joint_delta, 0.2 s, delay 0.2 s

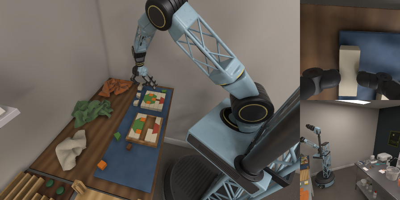R joints -30 49 -37 98 35 47 123, 745 41 48, -3 -4 -100, -82 -57 5, 22, tips 0 -25 158, 30 118 162, 0 20 160, -30 118 163. Torso joints 514. Camera 16 606 687, 56 -51 -65, -66 -75 3

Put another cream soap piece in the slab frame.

R442436477573480492523485t500504499i500490507m500495498r500489507
